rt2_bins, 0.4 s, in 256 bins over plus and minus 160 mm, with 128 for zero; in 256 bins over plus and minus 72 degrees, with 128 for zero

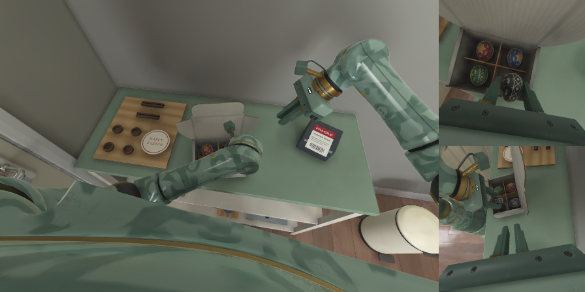R 469 -70 229, -16 50 -85, 95 32 1, 12. L 375 45 93, 38 14 -91, 33 -94 -1, 42. Base. Head 15 60. Camera 91 17 665, 48 13 -87, 26 -97 0

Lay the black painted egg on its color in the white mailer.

0 128 128 128 128 128 128 227 133 130 104 127 129 128 163 128 128 128 128 128
